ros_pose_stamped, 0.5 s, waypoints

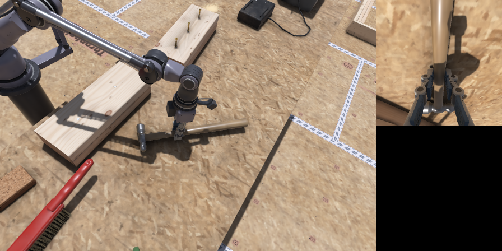R 574 232 31, -1 -12 -99, 80 -59 6, 21. Camera 808 -91 707, -28 46 -85, 75 65 11
pose: {position: {x: 0.5741, y: 0.2320, z: 0.0308}, orientation: {x: 0.892, y: 0.449, z: -0.030, w: 0.051}}
gripper: {position: 0.0212}

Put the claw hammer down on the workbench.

pose: {position: {x: 0.5739, y: 0.2310, z: 0.0243}, orientation: {x: 0.891, y: 0.450, z: -0.061, w: -0.003}}
gripper: {position: 0.0000}
